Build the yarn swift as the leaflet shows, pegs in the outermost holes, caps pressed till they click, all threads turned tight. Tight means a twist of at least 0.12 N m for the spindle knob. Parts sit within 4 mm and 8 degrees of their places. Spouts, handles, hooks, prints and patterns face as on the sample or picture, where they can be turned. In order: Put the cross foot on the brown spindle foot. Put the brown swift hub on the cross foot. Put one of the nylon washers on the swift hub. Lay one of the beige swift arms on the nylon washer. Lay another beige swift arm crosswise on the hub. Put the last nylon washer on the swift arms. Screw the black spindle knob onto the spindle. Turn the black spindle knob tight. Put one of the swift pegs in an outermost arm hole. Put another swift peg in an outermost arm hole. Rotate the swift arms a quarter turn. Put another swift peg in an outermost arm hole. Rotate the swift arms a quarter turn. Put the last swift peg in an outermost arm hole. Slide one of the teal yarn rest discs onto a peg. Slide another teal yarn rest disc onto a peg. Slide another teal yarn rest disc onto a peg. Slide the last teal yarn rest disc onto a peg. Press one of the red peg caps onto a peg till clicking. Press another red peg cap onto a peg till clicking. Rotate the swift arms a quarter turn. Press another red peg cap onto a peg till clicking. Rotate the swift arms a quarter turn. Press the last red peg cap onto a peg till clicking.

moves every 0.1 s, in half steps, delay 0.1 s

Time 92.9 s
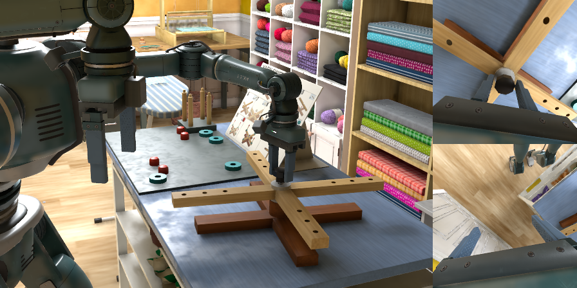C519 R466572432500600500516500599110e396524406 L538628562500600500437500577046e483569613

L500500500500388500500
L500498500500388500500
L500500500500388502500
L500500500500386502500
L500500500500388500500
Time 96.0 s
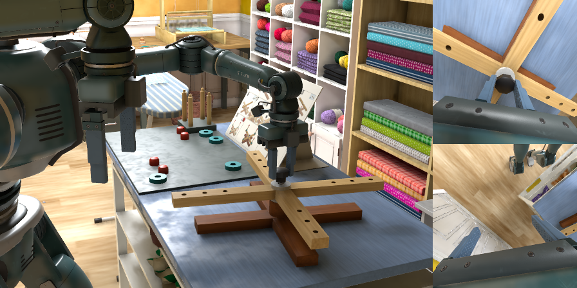C519 R466572432500600500516500599110e396524406 L538628562500600500591500542037e483565613

L500500500500610498500
L500500500498612500500
L500500500498612500500
L500500500498612499500
L500500500498612499500
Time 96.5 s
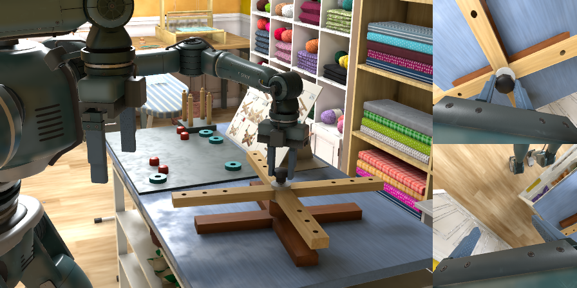C519 R466572432500600500516500599110e396524406 L538628562500600501579501439037e483567613

L500500500498612499500
L500500500498612500500e497494503
L500500500498612500500
L500500500498612500500
L500500500498612500500
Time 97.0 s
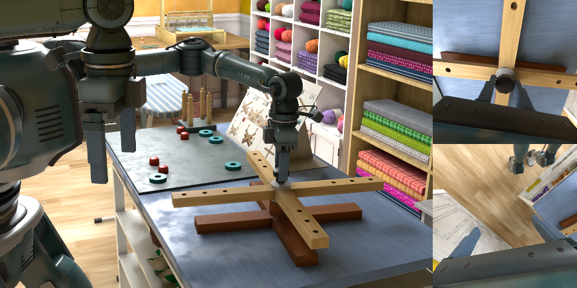C519 R466572432500600500516500599110e396524406 L538628562500600501489501401037e483567612

L500500500498612500500
L500500500498614500500
L500500500498612500500
L500500500498612500500
L500500500498612500500
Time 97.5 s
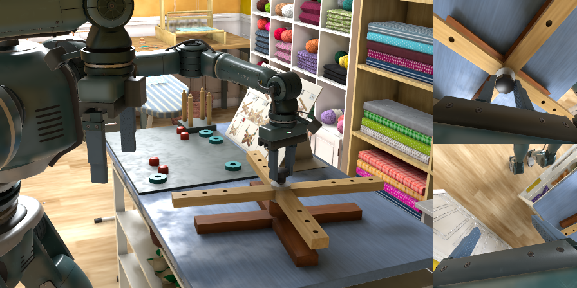C519 R466572432500600500516500599110e396524406 L538628562501600501409501459037e483568613

L500500500498612500500e499498502
L500500500499612502500
L500500500499612502500
L500500500498614500500
L498500500500612500500
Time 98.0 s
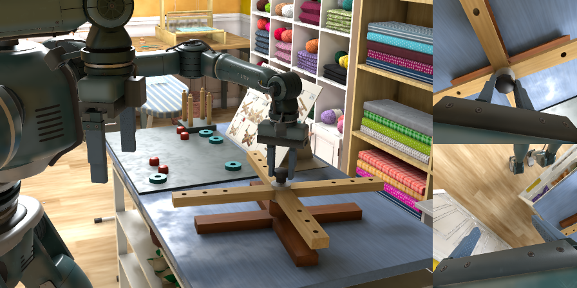C519 R466572432500600500516500599110e396524406 L538628562501600500418500557037e483568613

L500500500500612500500
L500500500500612500500
L500500500500612500500e501496498
L500500500500612500500
L500500500500614500500
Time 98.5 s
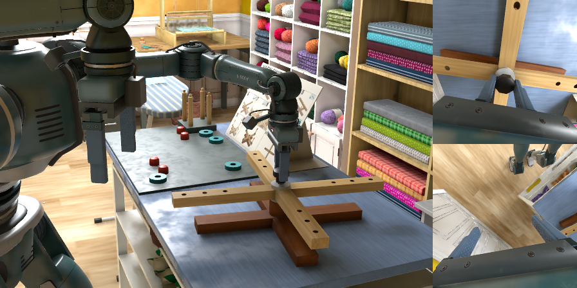C519 R466572432500600500516500599110e396524406 L538628562501600500507500600037e483569613

L500500500500588500500
L500500500500544500500
hold
hold
L500500500500500500510
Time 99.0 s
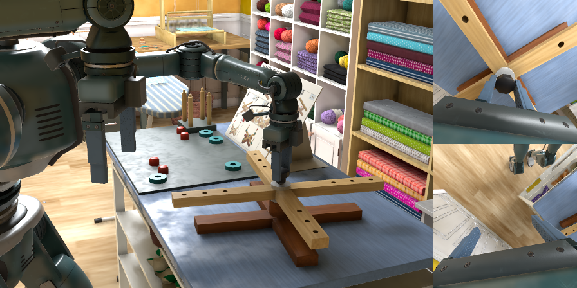C519 R466572432500600500516500599110e396524406 L538628562500600500554500584037e483569613

L500500500500500500509
hold
hold
L500500500500492500500
L500500500500456500500
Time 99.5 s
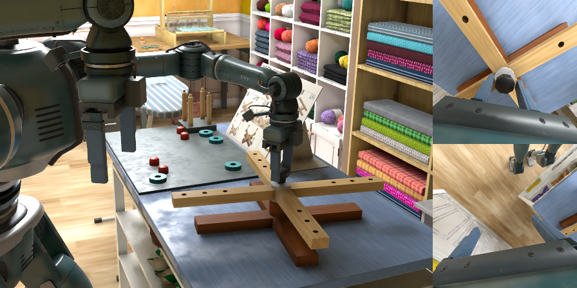C519 R466572432500600500516500599110e396524406 L538628562500600500554500584046e483569613

L500500500500418500500
L500500500500400502500
L500500500500398502500
L500500500500396500500e500496500
L500500500500394500500
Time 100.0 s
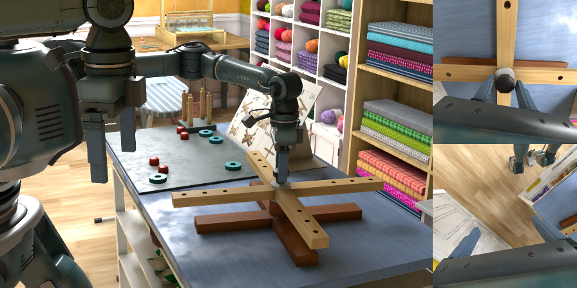C519 R466572432500600500516500599110e396524406 L538628562500600500479500598046e483569613

L500500500500394500500
L500500500500394500500
L500500500500396500500
L500500500500396502500e500490498
L500500500500394502500
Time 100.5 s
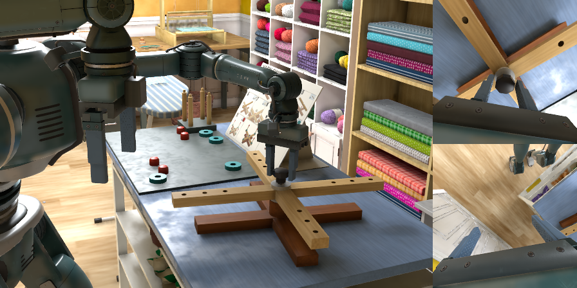C519 R466572432500600500516500599110e396524406 L538628562501600500412500547046e483569613

L500500500500394500500
L500500500500394500500
L500500500500396500500
L500500500500396500500
L500500500500396502500
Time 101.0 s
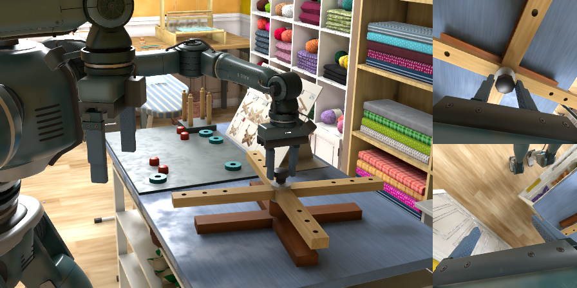C519 R466572432500600500516500599110e396524406 L538628562500600500411500454046e483567613

L500500500500396502500
L500500500500396500500
L500500500502394500500
L500500500500396502500
L500500500500396500500
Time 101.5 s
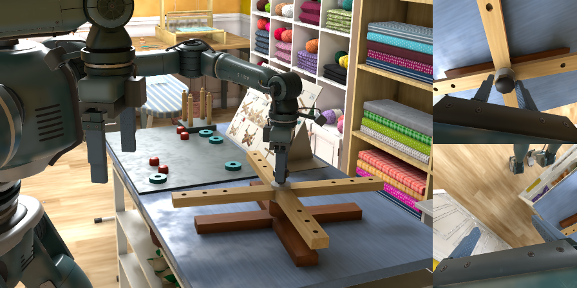C519 R466572432500600500516500599110e396524406 L538628562500600500498500400046e483568613

L500500500500396500500e500492500
L500500500500394500500
L500500500500396502500
L500500500500396502500
L500500500500394502500
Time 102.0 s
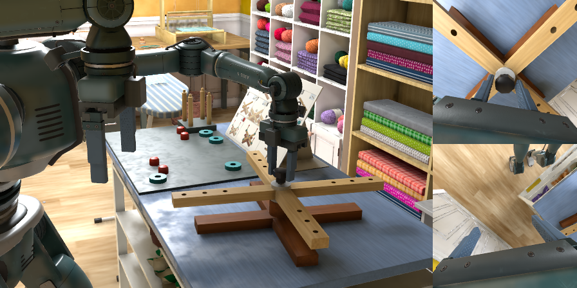C519 R466572432500600500516500599110e396524406 L538628562500600500581500441046e483567613

L500500500500396500500
L500500500502396500500
L500500500500396502500
L500500500500402502500
L500500500500438500500
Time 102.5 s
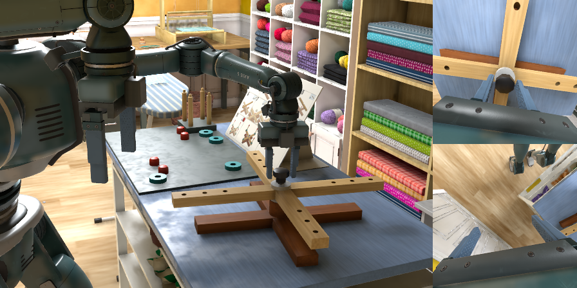C519 R466572432500600500516500599110e396524406 L538628562500600500595500532046e483566613

L500500500500476500500
hold
hold
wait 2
L500500500500500500460
L500500500500500500460
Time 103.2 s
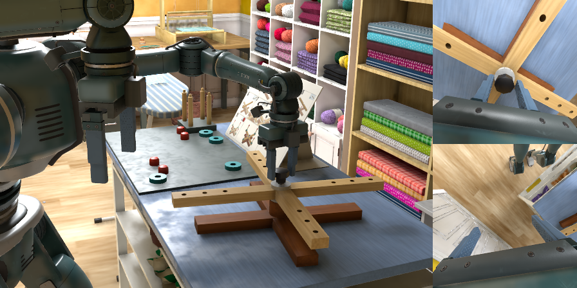C519 R466572432500600500516500599110e396524406 L538628562500600500587500549046e483566613

L500500500500500500460
L500500500500500500462
hold
hold
L500500500500524500500e501494498
L500500500500566500500
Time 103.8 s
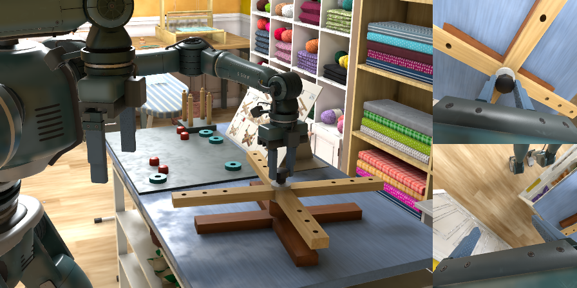C519 R466572432500600500516500599110e396524406 L538628562500600500587500550037e483566613

L500500500500594500500
L500500500500602498500
L500500500500604498500
L500500500500604500500
L500500500500606498500
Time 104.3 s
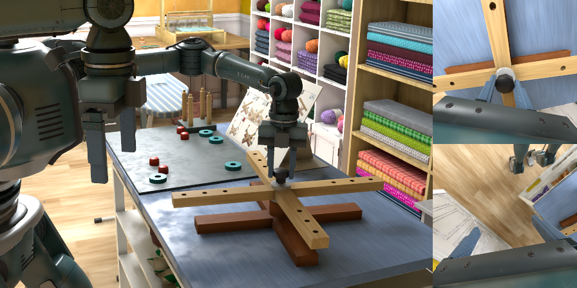C519 R466572432500600500516500599110e396523406 L538628562500600500596500473037e483566613

L500500500498606499500
L500500500498606499500
L500500500498604499500e499496502
L500500500498604499500
L500500500498606499500
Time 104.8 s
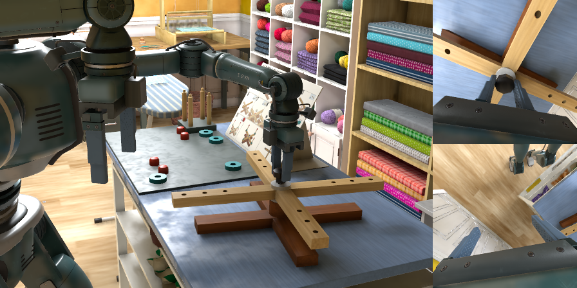C519 R466572432500600500516500599110e396524406 L538628562499600501533501406037e483567612

L500500500498604499500
L500500500498604500500
L500500500498604500500
L500500500496606501500
L500500500498606500500
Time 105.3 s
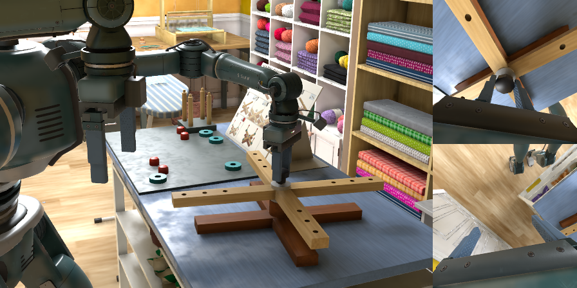C519 R466572432500600500516500599110e396524406 L538628562500600501441501419037e483568613

L500500500498604500500
L500500500498606500500e499498502
L500500500498604500500
L500500500498604500500
L500500500499606502500
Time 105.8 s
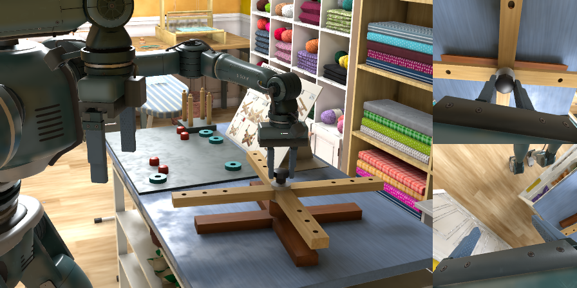C519 R466572432500600500516500599110e396524406 L538628562501600501400501503037e483568613

L500500500499606502500
L500500500498606500500
L498500500500604500500
L500500500500604500500
L500500500500604502500e500496498
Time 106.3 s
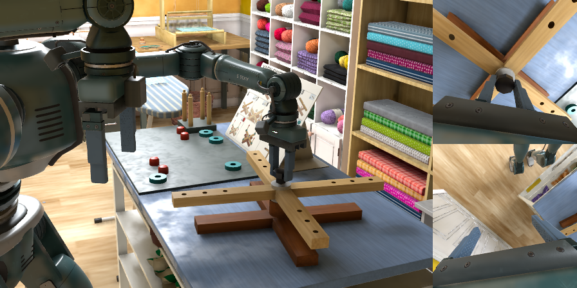C519 R466572432500600500516500599110e396524406 L538628562501600500446501584037e483569613

L500500500500604502500
L500500500500606500500
L500500500500606500500
L500500500500584500500
L500500500500540500500
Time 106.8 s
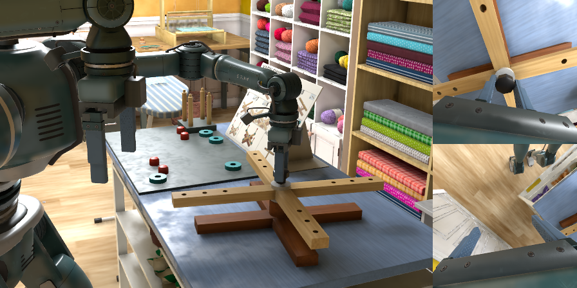C519 R466572432500600500516500599110e396524406 L538628562500600499538500592037e483569613

L500500500500510500500
hold
hold
L500500500500500500510
L500500500500500500509
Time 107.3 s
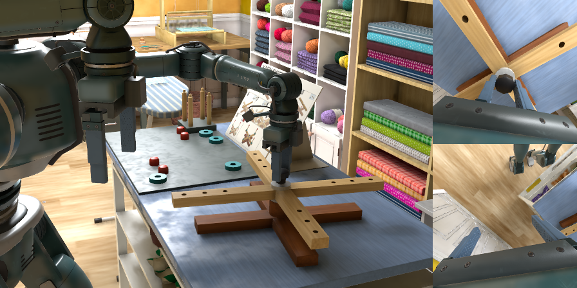C519 R466572432500600500516500599110e396524406 L538628562500600499554500584038e483569613

hold
hold
L500500500500476500500
L500500500500436502500
L500500500500406502500
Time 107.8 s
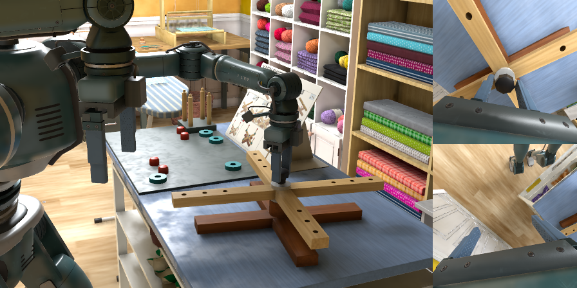C519 R466572432500600500516500599110e396524406 L538628562500600499543500590046e483569613

L500500500500396500500e501492498
L500500500502396500500
L500500500500396500500
L500500500500394500500
L500500500500396500500
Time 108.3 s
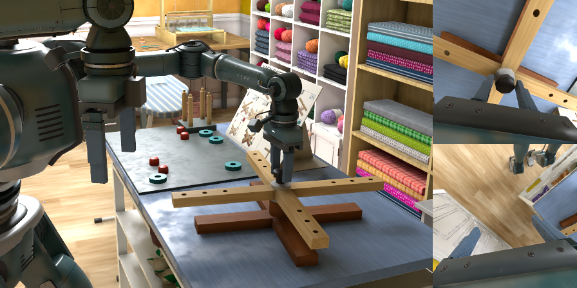C519 R466572432500600500516500599110e396524406 L538628562500600500452500588046e483568613

L500500500500394502500
L500500500500396502500
L500500500500396500500
L500500500500394500500
L500500500500394500500
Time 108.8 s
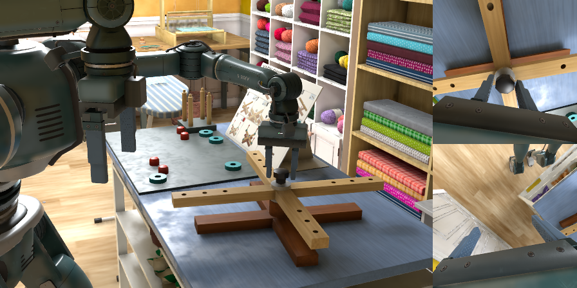C519 R466572432500600500516500599110e396524406 L538628562500600500400500500046e483569613

L500500500500396500500e500494500
L500500500500396500500
L500500500500394502500
L500500500500394502500
L500500500500396500500
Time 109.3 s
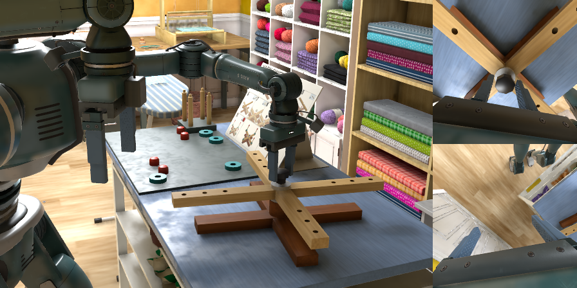C519 R466572432500600500516500599110e396523406 L538628562500600500435500424046e483568613

L500500500500396500500
L500500500500394500500e501490498
L500500500500394502500
L500500500500396502500
L500500500502396501500
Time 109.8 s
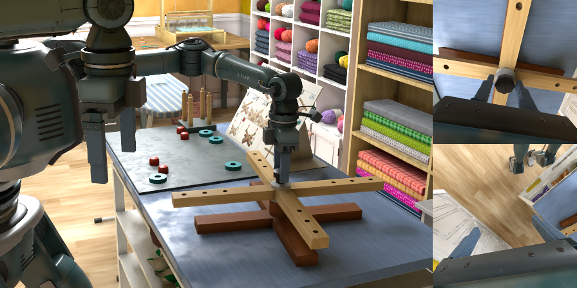C519 R466572432500600500516500599110e396524406 L538628562500600500535500406046e483567613

L500500500502394500500
L500500500500394500500
L500500500500396500500
L500500500500394502500
L500500500500396500500
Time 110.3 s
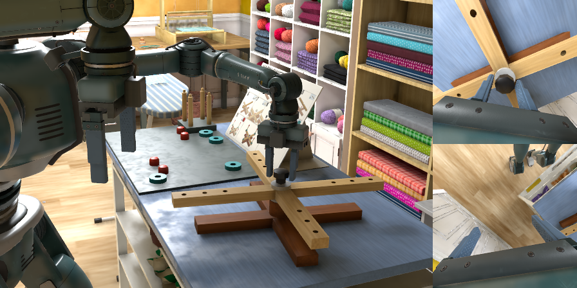C519 R466572432500600500516500599110e396524406 L538628562500600500594500466046e483567613

L500500500500396500500
L500500500500396500500
L500500500500418502500
L500500500500460502500
hold
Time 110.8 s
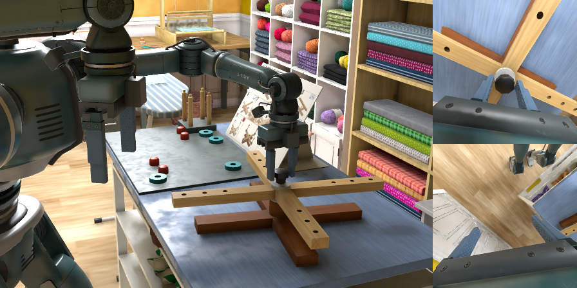C519 R466572432500600500516500599110e396524406 L538628562500600500587500549046e483567613

hold
L500500500500500500460
L500500500500500500460
L500500500500500500460
hold
